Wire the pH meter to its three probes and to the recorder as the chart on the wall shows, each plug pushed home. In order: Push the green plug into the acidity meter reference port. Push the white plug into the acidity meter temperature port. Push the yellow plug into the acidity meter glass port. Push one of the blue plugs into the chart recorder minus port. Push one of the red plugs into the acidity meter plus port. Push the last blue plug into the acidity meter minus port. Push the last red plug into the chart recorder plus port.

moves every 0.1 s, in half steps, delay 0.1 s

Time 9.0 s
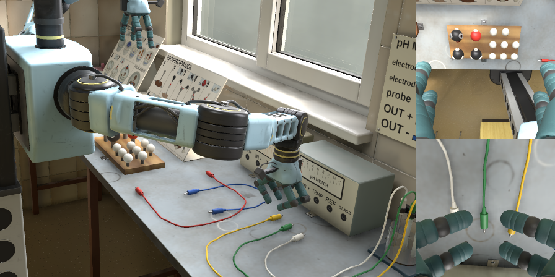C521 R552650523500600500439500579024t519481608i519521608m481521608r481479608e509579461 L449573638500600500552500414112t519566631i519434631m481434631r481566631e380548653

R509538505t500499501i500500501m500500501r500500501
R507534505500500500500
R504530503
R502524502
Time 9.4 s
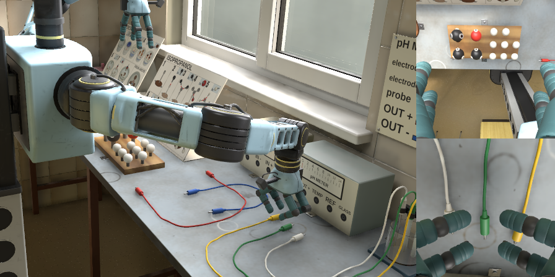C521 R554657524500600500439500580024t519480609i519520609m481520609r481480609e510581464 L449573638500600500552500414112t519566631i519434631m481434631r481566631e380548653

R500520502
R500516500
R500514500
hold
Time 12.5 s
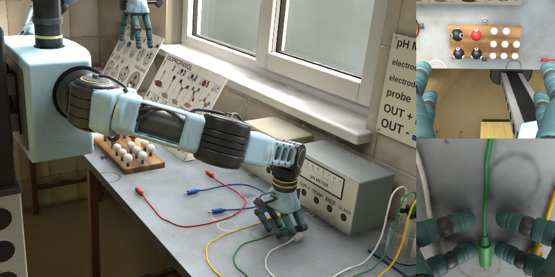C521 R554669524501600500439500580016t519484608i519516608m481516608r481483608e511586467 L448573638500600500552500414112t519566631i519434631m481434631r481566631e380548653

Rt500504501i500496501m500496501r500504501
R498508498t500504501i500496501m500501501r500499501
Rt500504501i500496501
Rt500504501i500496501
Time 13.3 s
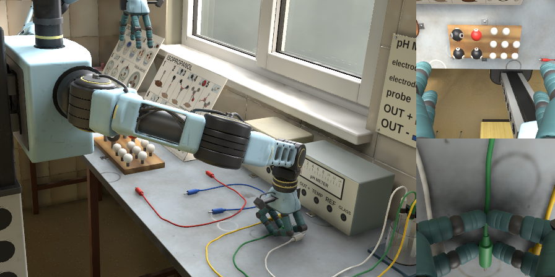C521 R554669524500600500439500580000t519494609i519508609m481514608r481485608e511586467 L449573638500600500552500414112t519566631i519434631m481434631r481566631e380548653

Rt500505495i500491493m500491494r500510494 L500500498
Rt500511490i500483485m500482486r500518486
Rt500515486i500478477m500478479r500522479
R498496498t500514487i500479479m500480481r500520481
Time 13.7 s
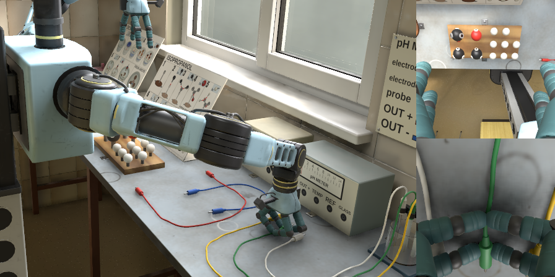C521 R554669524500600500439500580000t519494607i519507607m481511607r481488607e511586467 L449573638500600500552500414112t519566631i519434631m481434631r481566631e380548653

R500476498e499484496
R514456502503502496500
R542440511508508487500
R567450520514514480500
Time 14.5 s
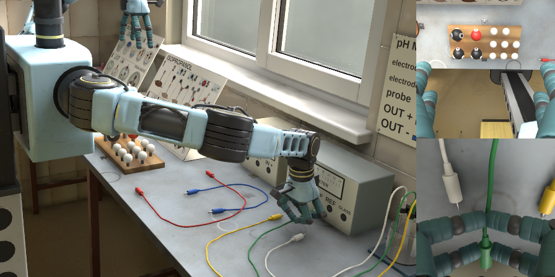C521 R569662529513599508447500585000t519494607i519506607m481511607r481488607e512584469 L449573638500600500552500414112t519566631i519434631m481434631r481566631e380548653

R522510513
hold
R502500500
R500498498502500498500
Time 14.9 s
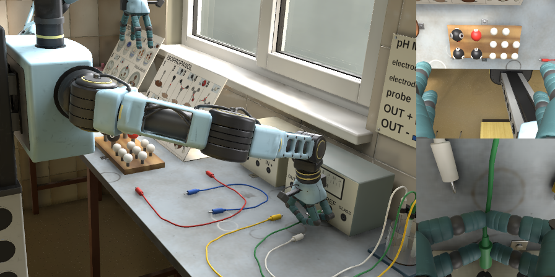C521 R573663531516598509448500585000t519494607i519506607m481511607r481488607e513585474 L449573638500600500552500414112t519566631i519434631m481434631r481566631e380548653

hold
hold
R504494501
R511492505
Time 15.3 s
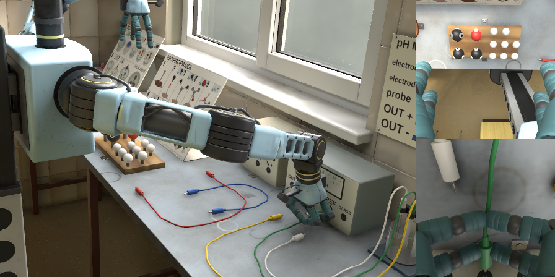C521 R574663531516598510448500585000t519494607i519506607m481511607r481488607e513585473 L449573638500600500552500414112t519566631i519434631m481434631r481566631e380548653

R513492506
R511496507
R509500507
R509500507
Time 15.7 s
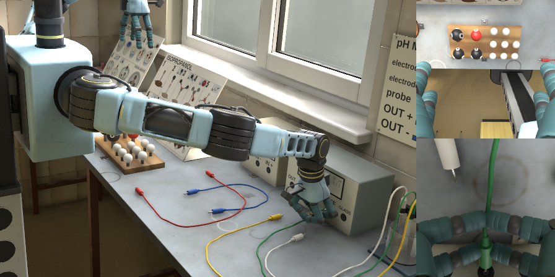C521 R576662532516598510448500585000t519494607i519506607m481511607r481488607e514586475 L449573638500600500552500414112t519566631i519434631m481434631r481566631e380548653

R509498505
R507494505
R507492505
R507488505
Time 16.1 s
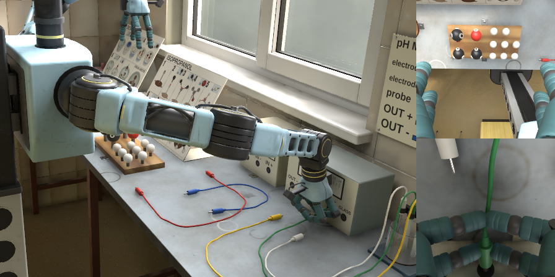C521 R577662533516598510448500585000t519494607i519506607m481511607r481488607e514586478 L449573638500600500552500414112t519566631i519434631m481434631r481566631e380548653

R513488508
R517490510
R520494514
R518494512
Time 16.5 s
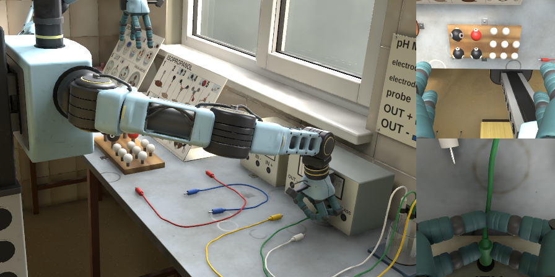C521 R579662534516598510448500585000t519494607i519506607m481511607r481489607e514586480 L449573638500600500552500414112t519566631i519434631m481434631r481566631e380548653

R518494512
R515496510
R509498505
R498496498
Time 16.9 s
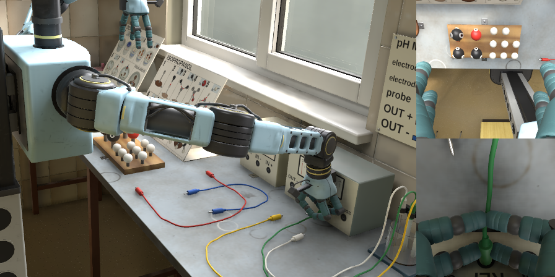C521 R580661535516598510448500585000t519494607i519506607m481511607r481489607e515587483 L448573638500600500552500414112t519566631i519434631m481434631r481566631e380548653

R494496497
R491496495
hold
hold
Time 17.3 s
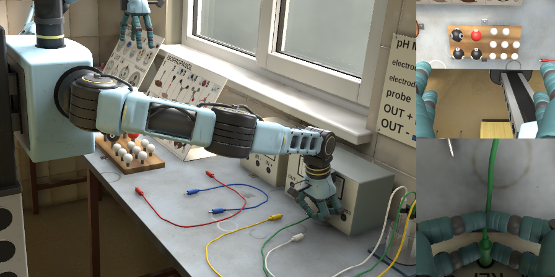C521 R580661535516598510448500585000t519495607i519506607m481511607r481489607e515586481 L449573638500600500552500414112t519566631i519434631m481434631r481566631e380548653

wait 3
Rt500512489i500482482m500482483r500518483
Rt500502496i500493493m500492493r500509493
Rt500490501i500508500m500504500r500496500
Rt500485502i500514502m500509502r500491502
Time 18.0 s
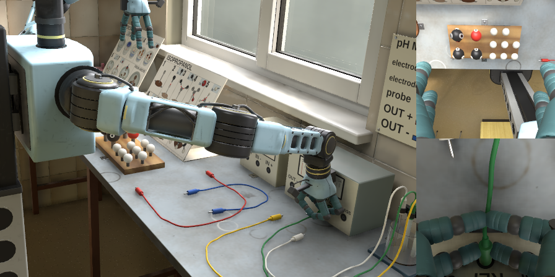C521 R580661535516598510448500585000t519494607i519506607m481511607r481488607e515586480 L449573638500600500552500414112t519566631i519434631m481434631r481566631e380548653

Rt500485503i500516503m500510502r500491502
Rt500491501i500511502
Rt500498501i500504501m500503501r500497501
Rt500501500
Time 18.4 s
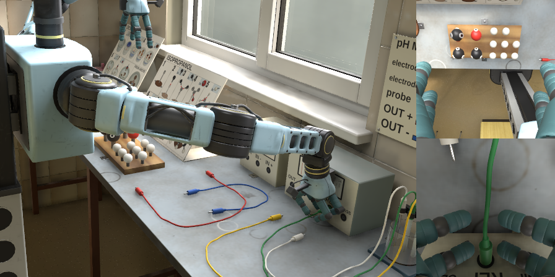C521 R579661534516598510448500585025t519479609i519520609m481520609r481480609e514586480 L448573638500600500552500414112t519566631i519434631m481434631r481566631e380548653

R494490497t500501500
R485474492
R471454478498500502500
R452440460495496507500
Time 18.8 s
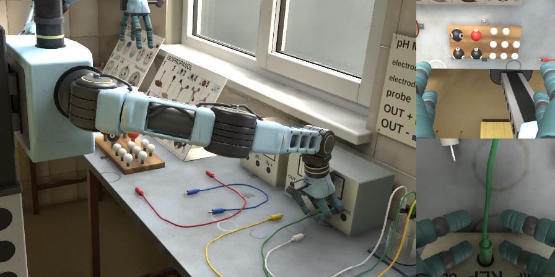C521 R579660534516598510448500585025t519479609i519521609m481521609r481479609e514585478 L449573638500600500552500414112t519566631i519434631m481434631r481566631e380548653

R431448434492492513500
R414472410486488520500
R411506403485488522500e470488423
R422538411485488522500
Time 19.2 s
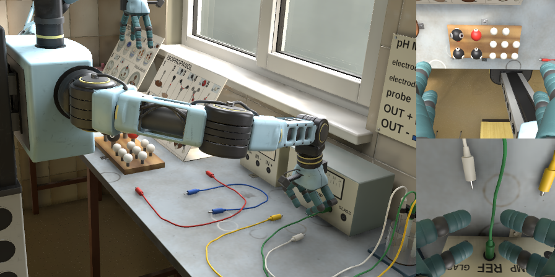C521 R569652525511599507445501584025t519479609i519521609m481521609r481479609e511581466 L449573638500600500552500414112t519566631i519434631m481434631r481566631e380548653

R443552435490492517500
R465556462493494511500
R484542482
R493524495
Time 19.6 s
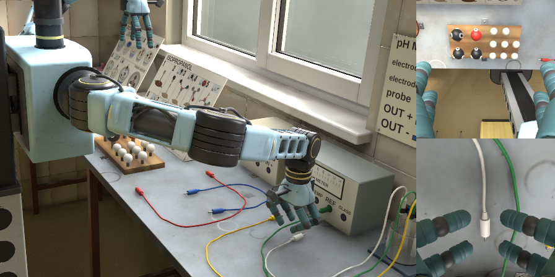C521 R559659512501600500441500580025t519479609i519521609m481521609r481479609e508581458 L449573638500600500552500414112t519566631i519434631m481434631r481566631e380548653

hold
hold
hold
R500514500
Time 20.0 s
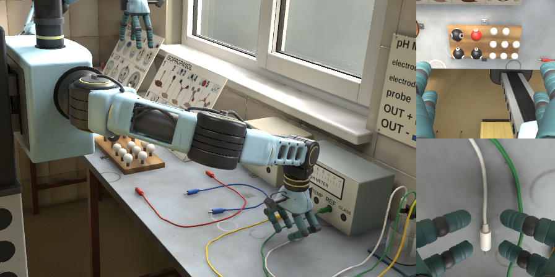C521 R558662512500600500440501580025t519479609i519521609m481521609r481479609e508582459 L449573638500600500552500414112t519566631i519434631m481434631r481566631e380548653

R500530500
R502540502
R500538502
R500526500502500500500
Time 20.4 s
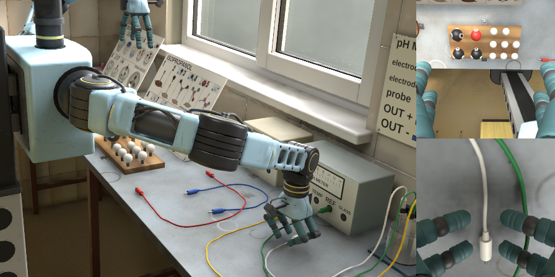C521 R558667512500600500440500580025t519479609i519521609m481521609r481479609e508584460 L449573638500600500552500414112t519566631i519434631m481434631r481566631e380548653

hold
R498504498
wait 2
Rt500505500i500495500m500495500r500505500
hold
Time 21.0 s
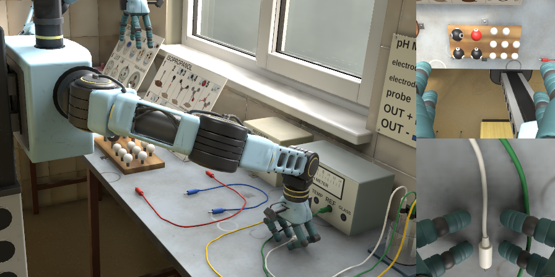C521 R558669512500600500440500580024t519480609i519520609m481521609r481479609e509585461 L449573638500600500552500414112t519566631i519434631m481434631r481566631e380548653

Rt500505500i500495500m500495500r500505500
Rt500505500i500495500m500495500r500505500
Rt500504501i500496501m500496501r500504501
Rt500504501i500496501m500496501r500504501
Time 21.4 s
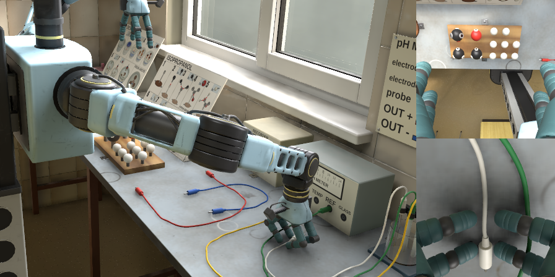C521 R558669512500600500440500580013t519486608i519515608m481515608r481485608e509585461 L449573638500600500552500414112t519566631i519434631m481434631r481566631e380548653

Rt500504501i500496501m500501501r500499501
Rt500505500i500495500m500501500
Rt500505500i500495500
Rt500505500i500495500
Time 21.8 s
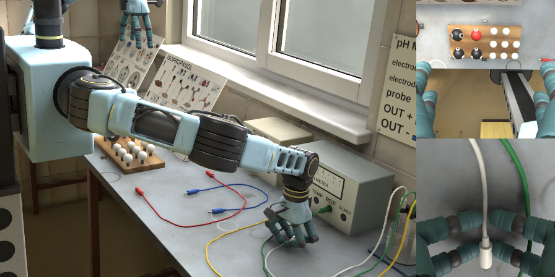C521 R558669512500600500440500580002t519491609i519510609m481514609r481486609e509585461 L449573638500600500552500414112t519566631i519434631m481434631r481566631e380548653

Rt500505500i500495500
Rt500505500
Rt500503497i500495496m500495497r500505497
Rt500509491i500485487m500485489r500515488
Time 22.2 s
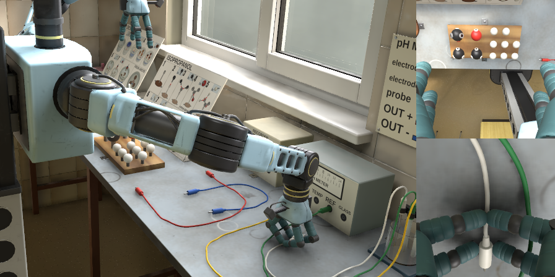C521 R558669512500600500440500580000t519494610i519508610m481514609r481485609e509585461 L449573638500600500552500414112t519566631i519434631m481434631r481566631e380548653

Rt500514486i500479478m500478481r500522480
Rt500515485i500478476m500479479r500522479
R498492498i500479477m500480480r500521480
R498476498i500479478
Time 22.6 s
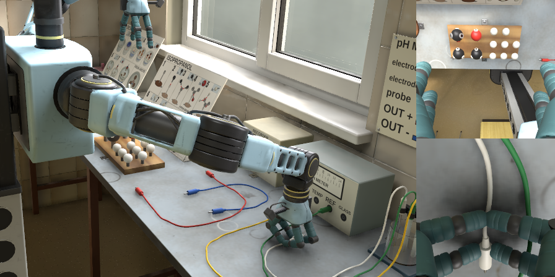C521 R558669512500600500440500580000t519495608i519506608m481511607r481489607e509585461 L449573638500600500552500414112t519566631i519434631m481434631r481566631e380548653

R501452506r500520481
R500428516501504496500
R503424540505506491500
R507432570509508489500
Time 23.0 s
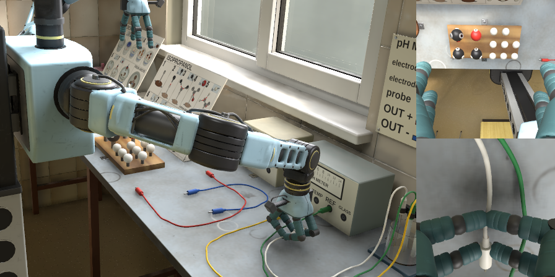C521 R559663513501600501440500580000t519495608i519506608m481511607r481489607e508583460 L449573638500600500552500414112t519566631i519434631m481434631r481566631e380548653

R513458597510510487500
R519484613510510485500e529494567
R524510610510510485500
R530530595510508485500
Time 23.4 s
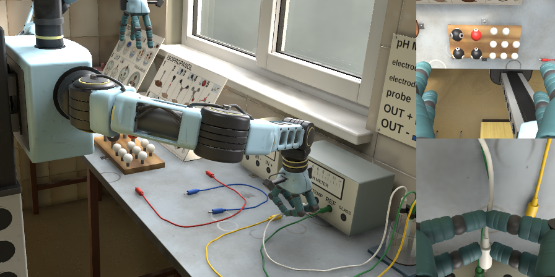C521 R561655527508600505445500583000t519495608i519506608m481511607r481489607e511581465 L449573638500600500552500414112t519566631i519434631m481434631r481566631e380548653

R531540569508506487500
R528540543
R521530521
R511518509
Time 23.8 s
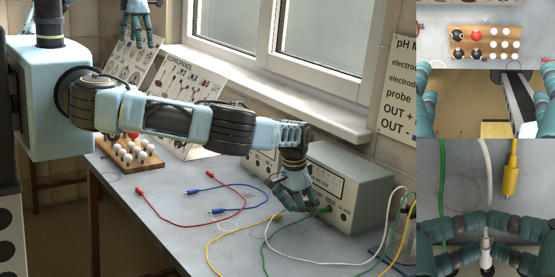C521 R566660540515598509448500585000t519495608i519506608m481511607r481489607e514583476 L449573638500600500552500414112t519566631i519434631m481434631r481566631e380548653

hold
hold
hold
R502498502
R505496505
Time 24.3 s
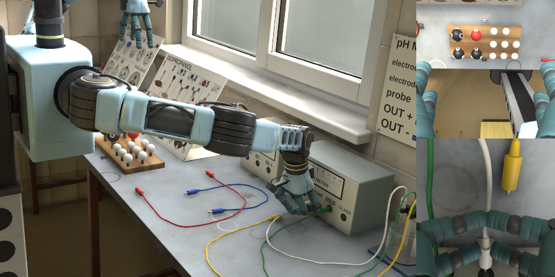C521 R568663542516598510448500586000t519495608i519506608m481511607r481489607e514585478 L449573638500600500552500414112t519566631i519434631m481434631r481566631e380548653

R507498507
R509500507
R509502505
R509500505
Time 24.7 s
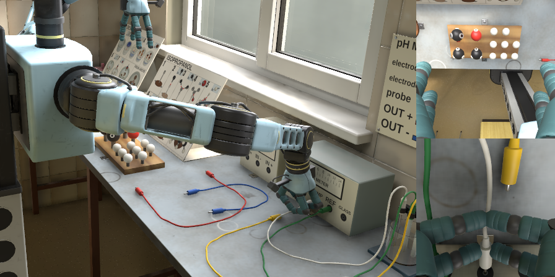C521 R569663543516598510448500585000t519495608i519506608m481511607r481489607e515585480 L449573638500600500552500414112t519566631i519434631m481434631r481566631e380548653

R509498505
R507494505
R508492503
R511490505
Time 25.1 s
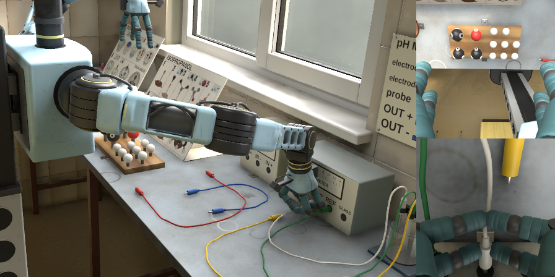C521 R570663544516598510448500585000t519495608i519506608m481511607r481489607e515586482 L449573638500600500552500414112t519566631i519434631m481434631r481566631e380548653

R515492508
R520492512
R520496512
R522496513
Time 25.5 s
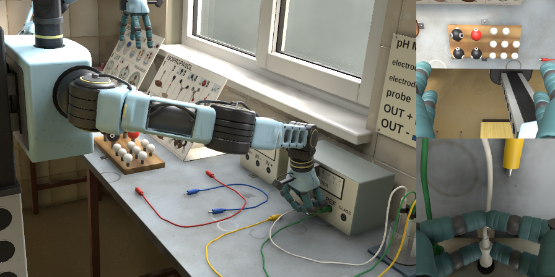C521 R572662544516598509448500585000t519495608i519506608m481511607r481489607e515586484 L448573638500600500552500414112t519566631i519434631m481434631r481566631e380548653

R520498512
Rm500480481
R509500505
R502500502
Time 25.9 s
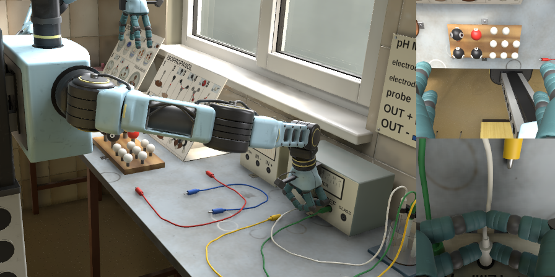C521 R573661545516598510448500585000t519495608i519506608m481511607r481489607e515586486 L448573638500600500552500414112t519566631i519434631m481434631r481566631e380548653

R500500498
R496500499
hold
R498500498
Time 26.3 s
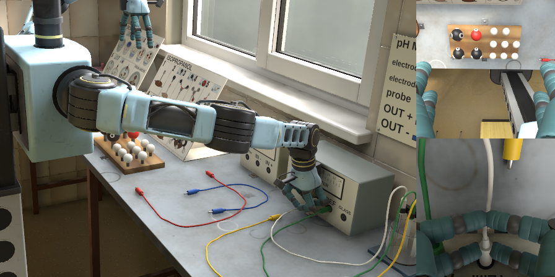C521 R573661545517598510448500585000t519495608i519506608m481511607r481489607e515586485 L449573638500600500552500414112t519566631i519434631m481434631r481566631e380548653

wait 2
Rt500514486
Rt500508492i500486486m500485488r500515488
Rt500495498i500501496m500498497r500502497
Rt500486501i500513501m500508502r500492502
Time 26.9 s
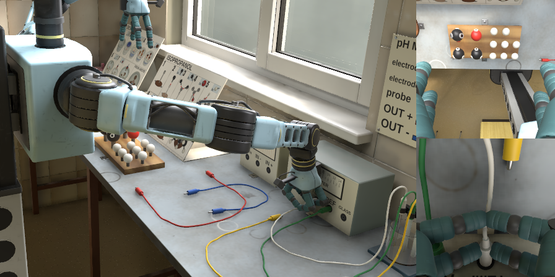C521 R573661545516598510448500585000t519495608i519506608m481511607r481489607e515586484 L449573638500600500552500414112t519566631i519434631m481434631r481566631e380548653

Rt500484502i500516502m500510502r500490502
Rt500486502i500516503m500510502r500490502
Rt500495501i500507501m500506501r500495501
Ri500502500m500502500
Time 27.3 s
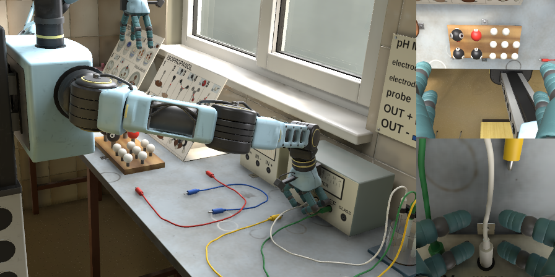C521 R573662545516598510448500585026t519478609i519521609m481520609r481479609e515586484 L449573638500600500552500414112t519566631i519434631m481434631r481566631e380548653

R496494499i500499500m500499500r500501500
R491482495t500501500m500499500
R483466490
R461450483499502504500
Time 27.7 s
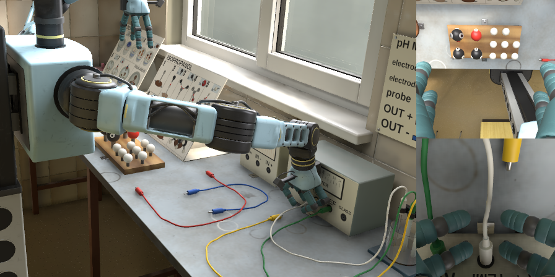C521 R572660544516598510448500586025t519479609i519521609m481521609r481479609e515585484 L449573638500600500552500414112t519566631i519434631m481434631r481566631e380548653

R438442474495502509500
R411460467490502517500
R392488464487504524500
R395524467485504524500
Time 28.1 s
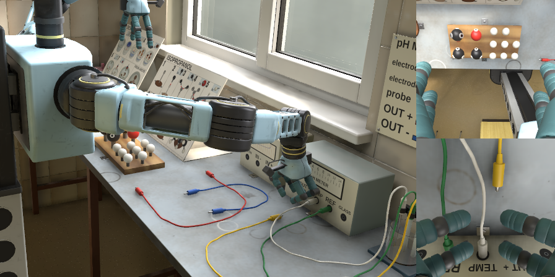C521 R562652540511599507449500586025t519479609i519521609m481521609r481480609e514581476 L449573638500600500552500414112t519566631i519434631m481434631r481566631e380548653

R414544475489502522500
R444552485e500510500
R469548492497500508500
R487530496
